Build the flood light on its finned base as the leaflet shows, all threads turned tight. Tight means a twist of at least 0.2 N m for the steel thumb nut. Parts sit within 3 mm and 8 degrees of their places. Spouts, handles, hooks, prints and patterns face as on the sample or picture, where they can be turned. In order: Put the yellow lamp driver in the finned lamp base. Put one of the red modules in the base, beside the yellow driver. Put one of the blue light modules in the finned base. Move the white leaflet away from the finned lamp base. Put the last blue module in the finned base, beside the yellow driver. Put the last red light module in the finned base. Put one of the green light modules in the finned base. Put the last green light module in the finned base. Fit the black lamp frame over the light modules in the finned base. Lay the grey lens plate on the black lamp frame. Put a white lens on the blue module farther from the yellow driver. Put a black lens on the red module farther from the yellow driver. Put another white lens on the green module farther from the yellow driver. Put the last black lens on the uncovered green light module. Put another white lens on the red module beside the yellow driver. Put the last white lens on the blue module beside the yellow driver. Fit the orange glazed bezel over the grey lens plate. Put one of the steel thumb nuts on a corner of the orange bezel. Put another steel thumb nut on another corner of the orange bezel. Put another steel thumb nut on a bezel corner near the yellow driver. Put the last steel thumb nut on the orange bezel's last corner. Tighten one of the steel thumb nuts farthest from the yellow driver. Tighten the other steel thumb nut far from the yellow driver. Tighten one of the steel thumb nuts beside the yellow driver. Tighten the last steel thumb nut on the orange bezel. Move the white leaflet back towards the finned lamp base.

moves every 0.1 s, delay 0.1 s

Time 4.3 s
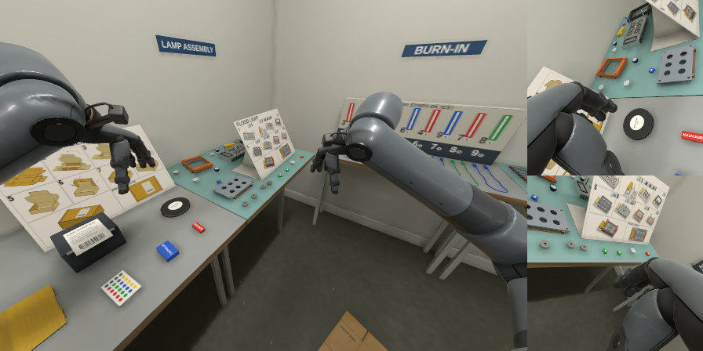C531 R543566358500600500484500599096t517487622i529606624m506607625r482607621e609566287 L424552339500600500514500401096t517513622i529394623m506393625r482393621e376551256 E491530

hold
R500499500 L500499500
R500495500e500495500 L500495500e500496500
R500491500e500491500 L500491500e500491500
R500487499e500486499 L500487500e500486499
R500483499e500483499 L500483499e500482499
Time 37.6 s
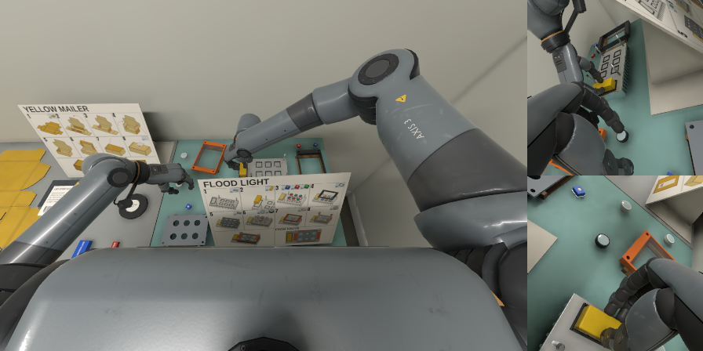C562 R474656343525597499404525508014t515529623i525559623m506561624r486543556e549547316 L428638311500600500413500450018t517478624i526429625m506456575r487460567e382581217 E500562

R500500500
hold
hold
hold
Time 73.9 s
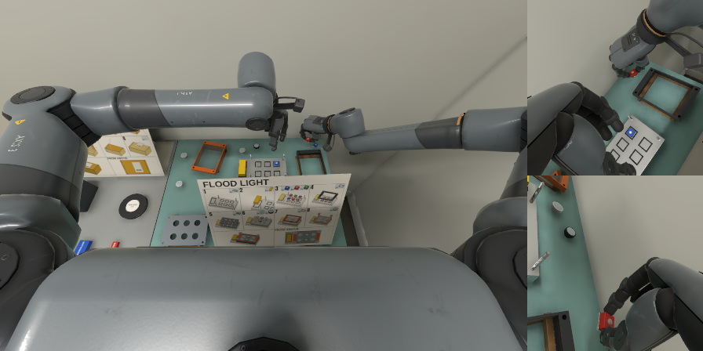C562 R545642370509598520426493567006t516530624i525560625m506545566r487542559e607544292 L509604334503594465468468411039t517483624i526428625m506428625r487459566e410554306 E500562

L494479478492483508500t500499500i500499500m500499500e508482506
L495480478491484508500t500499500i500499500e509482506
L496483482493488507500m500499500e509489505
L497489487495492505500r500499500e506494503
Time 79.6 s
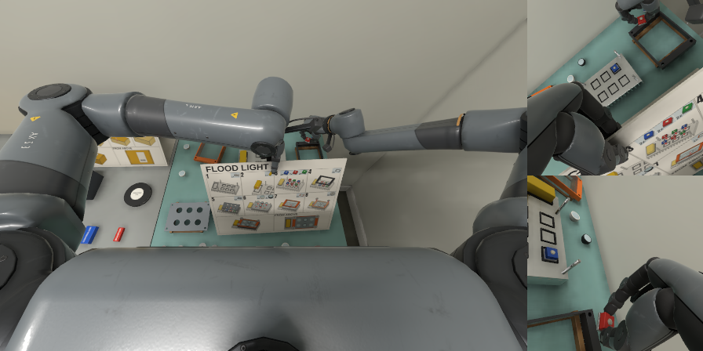C562 R545642370509598520426493567006t516530624i525560625m506545566r487542559e607545291 L507610314501587450503450413000t517463623i524449624m506449625r487459562e415555308 E500562

L501491486
L501490486t504476489r500499497
L501490486
L500489490
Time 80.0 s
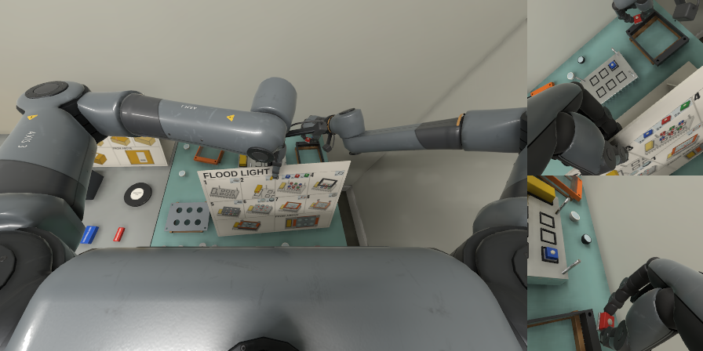C562 R545642370509598520426493567006t516530624i525560625m506545566r487542559e607545291 L507606308502587450503450413000t517463623i524449624m506449625r487459559e415554308 E500562

L500486495r500499498
L500480499
L500474499
L497467501e498482501
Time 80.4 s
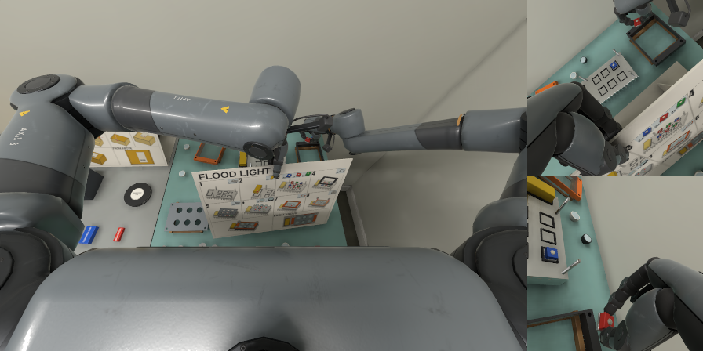C562 R545642370509598520426493567006t516530624i525560625m506545566r487542559e607545291 L507599306502587450504450413000t517463623i524449624m506450624r486458556e415551309 E500562

L491460505e491478498
L481462511
L468471517
L459481521499500500500
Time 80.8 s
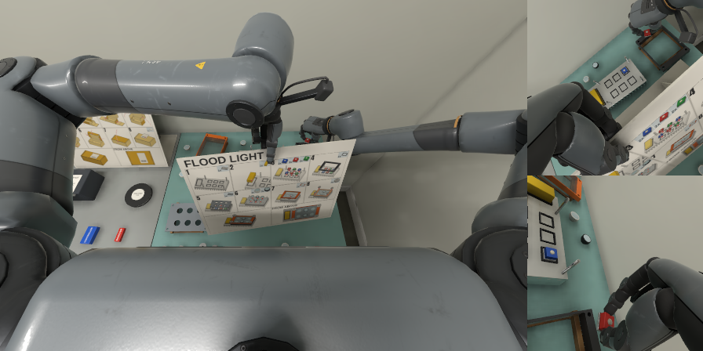C562 R545643370508598520426493567006t516530624i525560625m506545566r487542559e607546292 L501585310502587451503450413000t517463623i524449624m506450624r486458556e411545308 E500562

L456487523
L454492521
L453494517t503475489m500511493
L452495513
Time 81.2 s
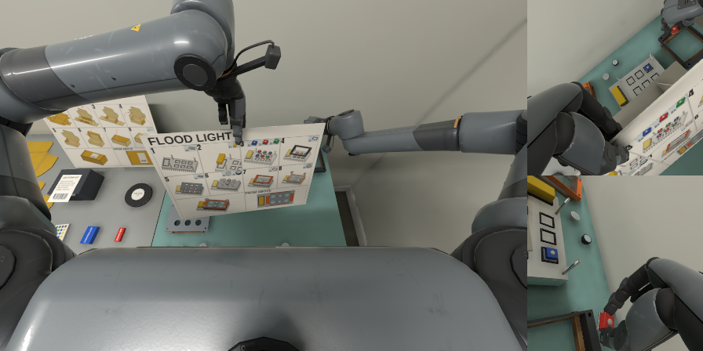C562 R545643370509598520426493567006t516530624i525560625m506545566r487542559e607546291 L482580319502587450503450413000t517463623i524449624m506450624r486458556e396542297 E500562

L451496510
L450497506
L450498502499500500500
L450498500
